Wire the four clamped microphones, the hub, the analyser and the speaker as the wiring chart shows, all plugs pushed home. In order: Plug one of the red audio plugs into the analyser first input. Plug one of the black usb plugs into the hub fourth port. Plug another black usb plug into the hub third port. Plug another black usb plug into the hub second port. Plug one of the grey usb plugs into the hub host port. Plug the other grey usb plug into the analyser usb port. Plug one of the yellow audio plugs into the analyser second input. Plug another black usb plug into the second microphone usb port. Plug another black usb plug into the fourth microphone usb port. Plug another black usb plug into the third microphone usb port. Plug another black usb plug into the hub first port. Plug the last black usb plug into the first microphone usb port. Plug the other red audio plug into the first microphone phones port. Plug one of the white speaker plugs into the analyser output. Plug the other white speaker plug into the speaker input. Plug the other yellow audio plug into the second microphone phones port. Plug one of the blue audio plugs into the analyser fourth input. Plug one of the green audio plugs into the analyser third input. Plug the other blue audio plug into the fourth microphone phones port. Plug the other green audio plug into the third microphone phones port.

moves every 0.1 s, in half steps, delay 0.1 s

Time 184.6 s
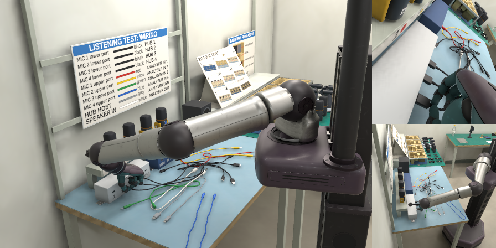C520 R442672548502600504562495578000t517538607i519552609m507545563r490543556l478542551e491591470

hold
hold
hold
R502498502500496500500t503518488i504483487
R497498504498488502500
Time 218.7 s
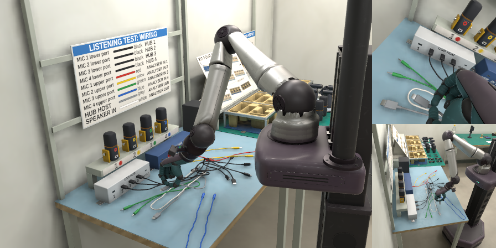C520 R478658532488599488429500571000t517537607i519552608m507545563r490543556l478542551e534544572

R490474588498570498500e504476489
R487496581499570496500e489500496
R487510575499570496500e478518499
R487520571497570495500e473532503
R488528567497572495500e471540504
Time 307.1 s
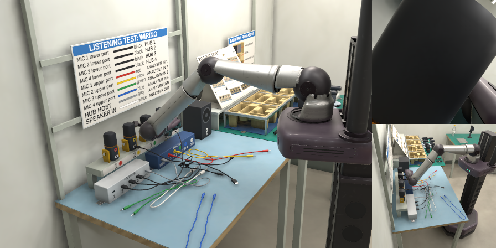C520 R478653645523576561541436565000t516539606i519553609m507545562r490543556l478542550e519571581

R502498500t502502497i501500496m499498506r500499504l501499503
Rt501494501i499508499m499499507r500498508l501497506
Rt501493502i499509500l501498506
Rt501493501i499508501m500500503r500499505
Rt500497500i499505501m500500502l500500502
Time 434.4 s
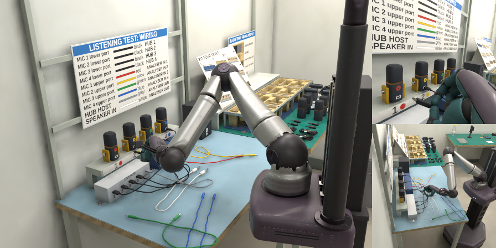C520 R455639554445565553518447583000t516538607i519551608m506545564r489543556l478542552e527573559

R505522507523570468500e380480359
R502522509519568467500e393488355
R502522511517568467500e405502358
R502520511513562468500e416518370
R500520510510558469500e428530385
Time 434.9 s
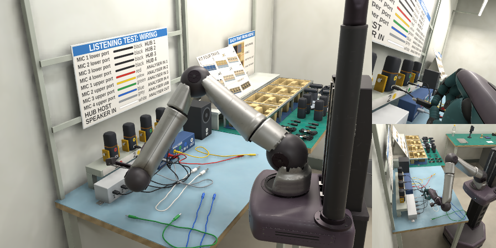C520 R457645557496560580539428557000t516538607i519551608m506545564r489543556l478542552e500571528

R500516510507548475500e440536404
R500514510504540478500e451540419
R500512508504532482500e464536437
R501508506501524486500e473532454
R501504504e482522470
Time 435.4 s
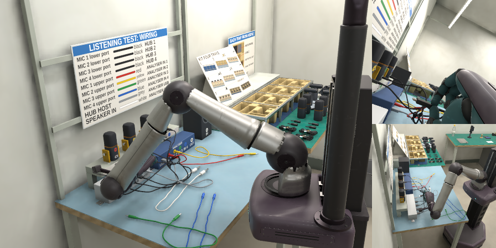C520 R458648559528555579541419542000t516538607i519551608m506545564r489543556l478542552e491576514

hold
hold
R504500501500502500500
hold
hold
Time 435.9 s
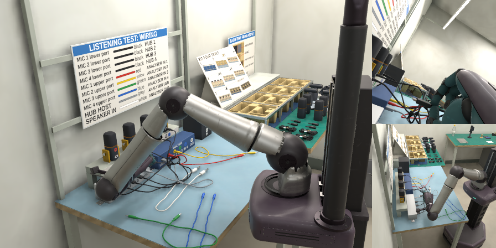C520 R458649559535554577541418539000t516538607i519551608m506545564r489543556l478542552e489579510

R502498502500500500500
hold
hold
R483502515498500502500e492512490
R461504529e486524481
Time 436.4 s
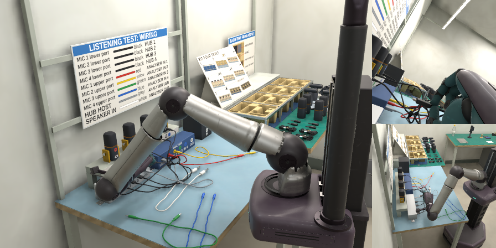C520 R458649559535554577541417539000t516538607i519551608m506545564r489543556l478542552e489579510

R435508546495500503500e474546466
R419510557495500505500e468566465
R412512559e470580477
R417510554497498504500
R434510544
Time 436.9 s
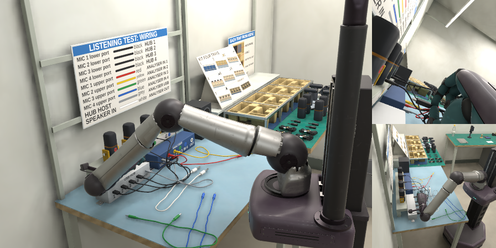C520 R446651568535556575543419541000t516538607i519551608m506545564r489543556l478542552e485588505

R452508535
R473504521
R487500512
hold
hold
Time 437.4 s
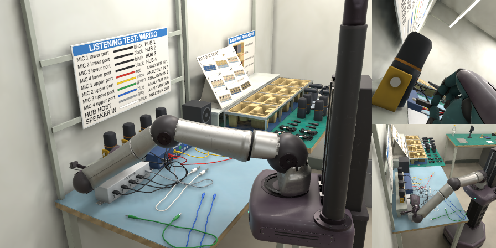C520 R436653574534557575543420542000t516538607i519551608m506545564r489543556l478542552e482599507

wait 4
R504500503
hold
hold
hold
R500498502500500502500
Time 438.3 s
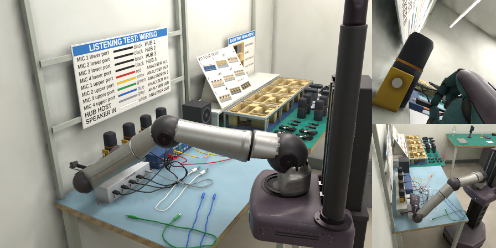C520 R436653575534557575543420542000t516538607i519551608m506545564r489543556l478542552e482599507

R498498502
R495498503
R495498503
R497498505
R497498505
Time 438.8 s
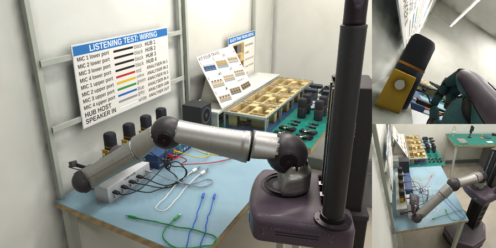C520 R435653575534557575544420542000t516538607i519551608m506545564r489543556l478542552e482601507

R497498505
hold
R497498504
R502500500
hold
